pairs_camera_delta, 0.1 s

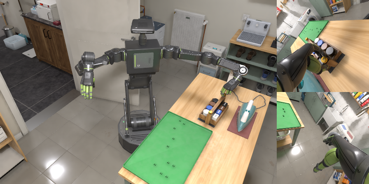R -300 -1 1413, -1 77 64, -4 64 -77, 96, tips 15 -12 123, 21 106 124, 4 106 125, -13 107 122, -28 104 102. L 692 17 1748, -2 79 61, 87 -29 40, 32, tips 15 -23 124, 24 -71 125, 6 -70 125, -10 -40 62, -21 -39 58. Base. Camera 1256, 0 -77 -64

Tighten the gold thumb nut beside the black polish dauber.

R: position x=+0 y=+1 z=-1 rotation rx=+0.1 ry=+0.0 rz=+0.0 thumb thumb_x=+0 thumb_y=+0 thumb_z=+0 | L: position x=+0 y=+1 z=-1 rotation rx=+0.2 ry=-0.1 rz=-0.2 grip=+2 thumb thumb_x=+1 thumb_y=+1 thumb_z=+0 index index_x=+0 index_y=-1 index_z=+0 middle middle_x=+0 middle_y=-1 middle_z=+0 ring ring_x=+0 ring_y=+0 ring_z=+2 little little_x=+0 little_y=+0 little_z=+1 | base forward=+0 left=+0 turn_left=+0.0
